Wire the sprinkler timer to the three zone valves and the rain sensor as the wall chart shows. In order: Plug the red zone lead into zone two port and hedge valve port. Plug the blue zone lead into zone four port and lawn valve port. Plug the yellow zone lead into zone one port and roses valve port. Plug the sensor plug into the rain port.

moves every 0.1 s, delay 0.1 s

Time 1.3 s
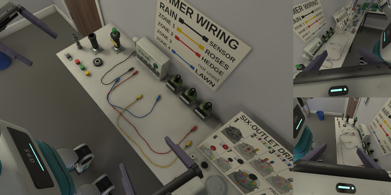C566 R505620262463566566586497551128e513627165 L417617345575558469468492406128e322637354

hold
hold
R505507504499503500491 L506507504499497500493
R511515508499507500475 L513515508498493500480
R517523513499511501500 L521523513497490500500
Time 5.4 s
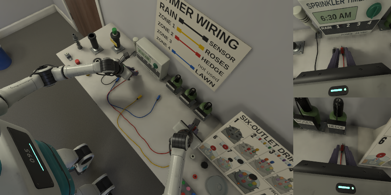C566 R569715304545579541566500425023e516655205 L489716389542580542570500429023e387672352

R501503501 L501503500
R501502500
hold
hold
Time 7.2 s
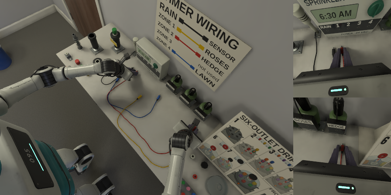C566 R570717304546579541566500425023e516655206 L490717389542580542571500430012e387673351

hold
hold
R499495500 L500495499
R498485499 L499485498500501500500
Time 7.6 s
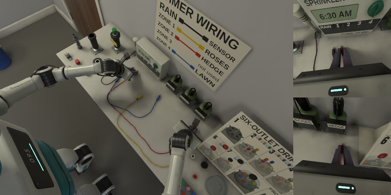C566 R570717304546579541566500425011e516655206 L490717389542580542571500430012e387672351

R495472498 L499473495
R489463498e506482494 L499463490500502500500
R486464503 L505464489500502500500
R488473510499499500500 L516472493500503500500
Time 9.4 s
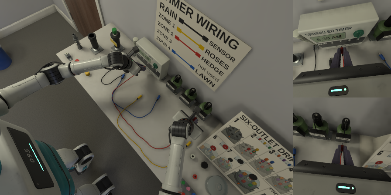C566 R568704313545579541567500426011e516649213 L502705390545580540567500426012e399665351

R504500504 L505500504500500501500
R504500504501500500500 L504499503
R504500504 L504499503
R505500504 L504500505500500499500
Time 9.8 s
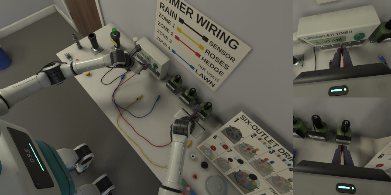C566 R570704315545579541567500426011e516649215 L504704391544581540567501426012e402663350

R507500506501500499500 L506499506501500498500
R509500508 L509499508
R510500509502500498500 L511499510502500498500
R511500510 L511499511
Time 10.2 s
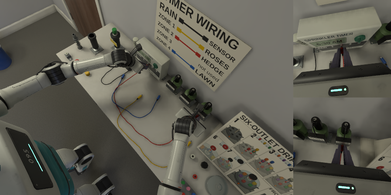C566 R571704316545579541567500426011e515649218 L505704393544581540567500426012e403662349

hold
hold
R505499505502500498500 L505499505502500498500
R502500502501500499500 L502499502501500499500
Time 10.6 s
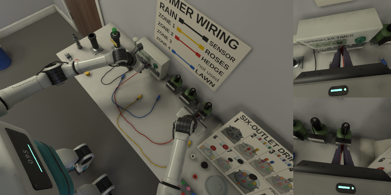C566 R572704316545579541567500426011e515649219 L506705393544581540567500426012e405662349

R501500500 L501499500
R500500499500500500500 L500499500500500500500
L500499500
hold
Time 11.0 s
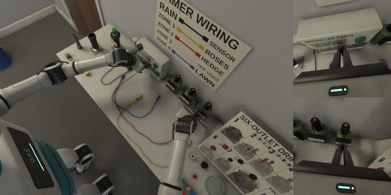C566 R572704316545579541567500426011e515649218 L506705393544581540567501426012e404662350

hold
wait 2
R499500498 L499499499
L499498499
hold
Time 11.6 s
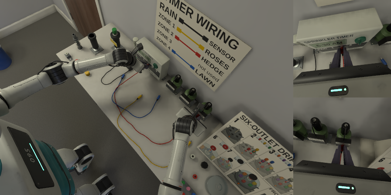C566 R572704316545579541567500426011e515649218 L506705393544581540567500426012e404662350

hold
R499501498499500500513 L499498499500500500512
hold
hold
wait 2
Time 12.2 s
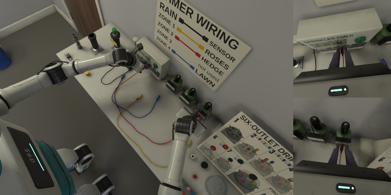C566 R571705316545579541567500426024e515649217 L506704393544581540567500426024e404662350

hold
hold
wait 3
L500501500
R500499501
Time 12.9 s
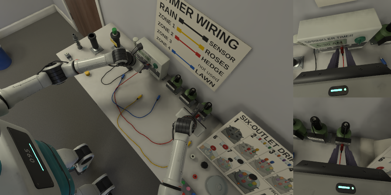C566 R571705316545579541567500426024e515649218 L505704393544581540567500426024e404662350

L500501500
hold
hold
hold
R494493495 L496494496
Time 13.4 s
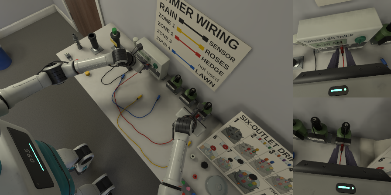C566 R571704316545579541567500426024e515649218 L505704393544581540567500426024e404662350

R487485490 L491488491
R476482491501498500500 L484484487500499500500
R465484498501495500500 L478483484500497500500
R457492510500493500500 L471489483500493500500
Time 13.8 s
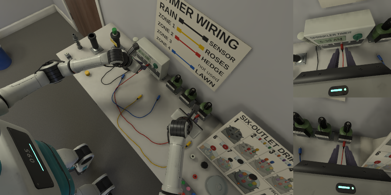C566 R563698313544579543569500428024e517648212 L500699389543580541568500426024e400663352

R453500520500492500500 L465496483500488500500
R452505524500491500500 L462502483500486501500e479506505
R453505525500491500497 L462504482499486501500e479499508
R453505525500491500500 L463506482499486501500e480493510
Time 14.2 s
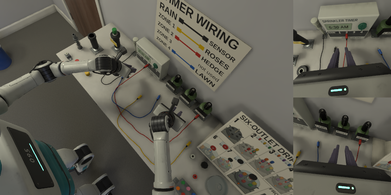C566 R543698322539578548578500437024e516649214 L485697381536580548579501439024e390666354

R454505525500491500500 L465507483498487501500e482490510
R459505523500492500500 L471506485498490501500e486490508
R465505520500493501500 L478505489498493501500e490490506
R476504515500495501500 L485503492499495501500e494492504
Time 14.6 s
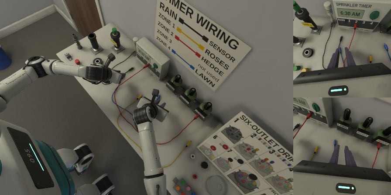C566 R524700333533579552585500447021e513651223 L470700375527581552588500453024e382663359

R485502509500497500500 L490502495499497501500e497494503
R492501505500498500500 L495502497499498501500e499497502
R495500503 L497501498
hold
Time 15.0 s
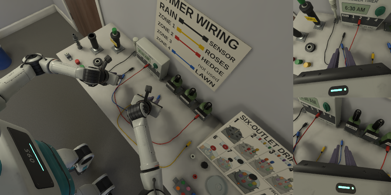C566 R518701337530579554587500451021e511652227 L467701373524582552590500457024e380660360

hold
hold
R503505504 L503508505500497500500
R505511508500499500500 L505517509500495500500
R506517512 L507525511500494500500
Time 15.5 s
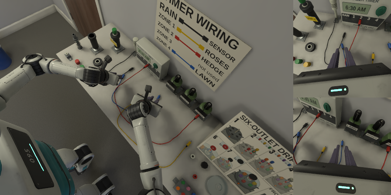C566 R518702338530579554587500451021e511652228 L467702374523582552591500459024e381661360

R507519515500499500500 L508527512501494500500
R508520516500499500500 L506524509500496500500
R508519515500499500500 L502518505500498499500
R505515511 L501512503
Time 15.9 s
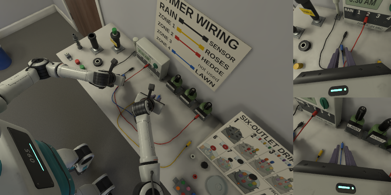C566 R522710344529579554588500452021e507655233 L470713378519582554594501467024e384664357

R503512506 L501508505
R502509503 L503504507
R501506502 L503501508
R500504501 L502500507
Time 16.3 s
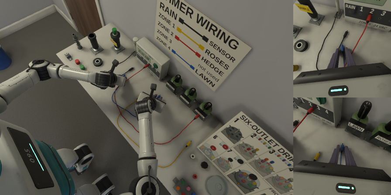C566 R524716348529579554588500453021e505657236 L471717380519582554594500467024e384666357

L501500504
R500501500
hold
L500500500
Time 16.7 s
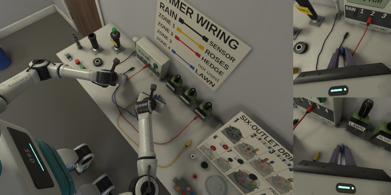C566 R524717348529579554588500453021e504657236 L471717382519582554594500467024e384665357

hold
R500500500500500500479 L500500500500500500476
hold
hold
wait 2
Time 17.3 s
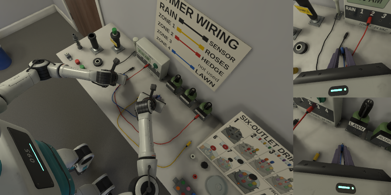C566 R523717348529579554588500453011e504657236 L471717382519582554594500467024e384665357

hold
R501498500 L500498500
R501489501500501501500 L501490500500501500500
R501478501501502502500 L502479501499504498500
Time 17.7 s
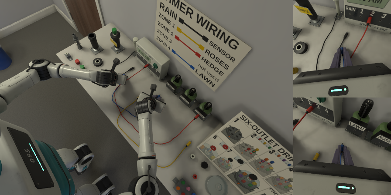C566 R524717348529579554588500453011e504657236 L471717382519582554594500467012e384665357

R504469501502505503500 L506469503498508496500
R507463502503508505500 L512463504498512494500
R507464504504510506500e503483504 L521465504497514493500
R507470505504511506500e501485504 L530471504496515493500
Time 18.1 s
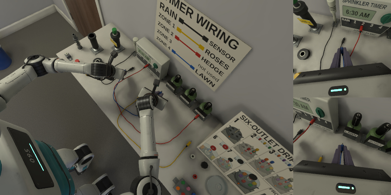C566 R525704348529579554584506446011e506652237 L474704383530582550590494456012e381660360

R506482504504510506500 L541481501496515494500
R505494502504509505500 L550491496497514494500
R508506500505509505500 L554500492497513494500
R511513499505508505500 L551508489496512494500
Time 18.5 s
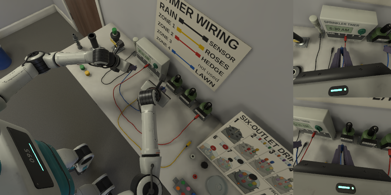C566 R528695350531578555574517435011e506649238 L492695383547581536577483438012e387657360

R510517500503507504500 L541515488497510495500
R506517503502505502500 L530520488498507497500
R502514504 L519519491
R501509503 L511513495500501499500
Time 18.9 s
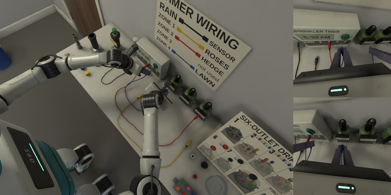C566 R532702350532577556566525429011e505653238 L510701377556579524565475428012e398658355

R500505502 L505507498
R500503501 L503504499
L501503500
hold
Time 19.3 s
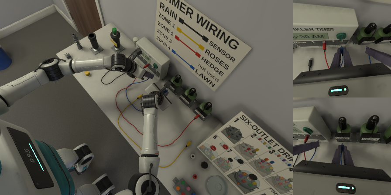C566 R532705351532576556565525429011e504654238 L513705376557579523564475428012e401660353

hold
hold
R502500503501500501500 L502499503
R504500505 L505499505
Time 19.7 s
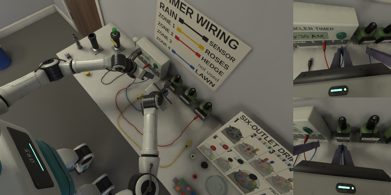C566 R532705351532576556566525429011e504654238 L513705376557579523565475428012e401660352

R504500505 L505499505
R504499504 L504499504
R504499504 L504499504
R505499504 L504500504
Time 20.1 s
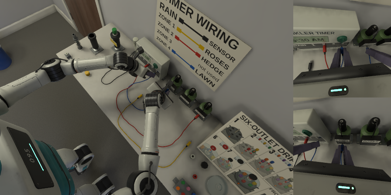C566 R534705353532576557565526429011e503653240 L515705378557579523565475428012e403659352

R505499505501500499500 L505500506
R507499507 L507500508501499499500
R509499509502501498500 L509500509
R511499510 L510500511502499498500
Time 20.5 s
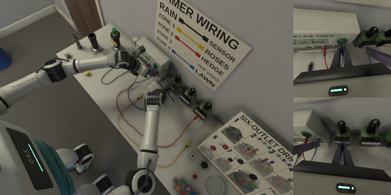C566 R536705354532576556565525428011e502653242 L517705379556579523565475428012e405658350

R510499509 L509500509
hold
hold
R505499505502500499500 L504500505
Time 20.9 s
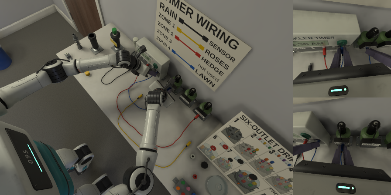C566 R536705355532576556565525428011e500652244 L518705380556579523565475428012e407657350

R502499502501500499500 L502500503501500499500
R500499500501500500500 L500500501500500500500
R499499500 L499500500
R499499500500500500500
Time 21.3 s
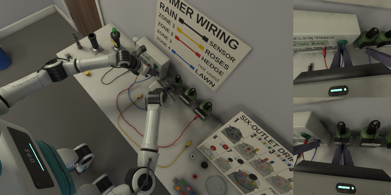C566 R536705355532576556565526428011e502652243 L518705380556579523565475428012e406657350

hold
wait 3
L498500500
hold
hold
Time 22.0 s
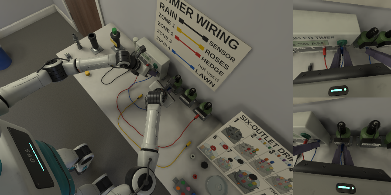C566 R536705355532576556565525428011e501652243 L518705380557579523565475428012e406658351

R499500499500499500513 L498500500499500500512
hold
L498500500500500501500
hold
hold
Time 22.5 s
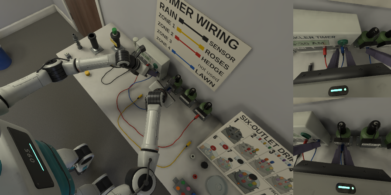C566 R536705355532576556565525429014e501652243 L517705380556579523565475428024e405658351

hold
hold
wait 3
L501500499
hold
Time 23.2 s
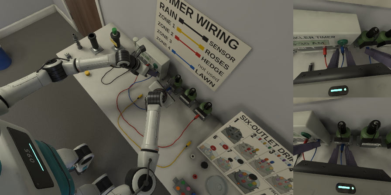C566 R536705355531576556565525429024e502652243 L517705380556579523565475428024e405657351

L501500500
hold
hold
hold
R496492493 L496495497
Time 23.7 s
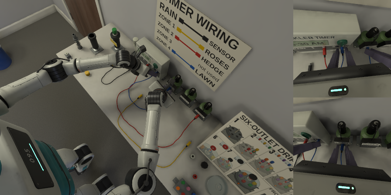C566 R536705355531576556565525429024e502652243 L517705380556579523565475428024e406657350

R491484484 L491490495
R491479473499500499500 L485486492
R493479465497500498500 L483484488
R500481457495499497500 L481485482501500501500
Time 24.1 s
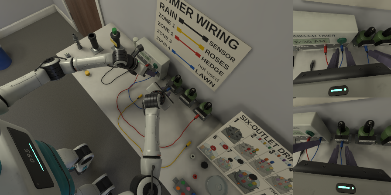C566 R533699348532576556566525429024e507652235 L514701378556579523565475428024e402657353

R507485451493499496500 L480488476502499503500
R512490448493499496500 L480493471503499504500
R514496448493499496497 L480496470504499504500
R517502449494499497500 L481499469504499504500
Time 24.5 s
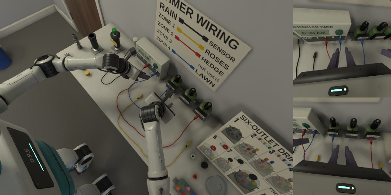C566 R534692327536579550567515428024e515649219 L504695368554580526566479428024e395658356

R519507450496499498500 L482502468504499505500
R520510451497499498500 L483506468505499506500
R520511452497499498500e503498455 L484508469505499506500
R520511452497499498500e501494456 L486509473504499505500
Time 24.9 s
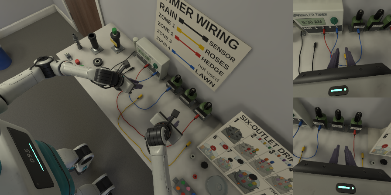C566 R542694305539580546569507428021e518649200 L496696354548581533568489428024e394659356

R519511453497499498500 L489508476503499504500
R518510458497499499500 L492507481503499503500
R515508465497499499500 L494505486502499502500
R511506475 L495504491501500502500
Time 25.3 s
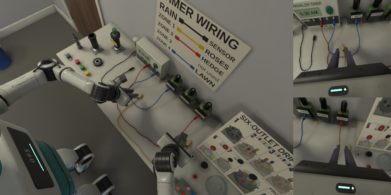C566 R550699284540581543570503429021e517647181 L490699344543581539570497428024e398661354

R507504484 L497502495
R504503491 L499501497501500501500
R502502495 L499501498
hold
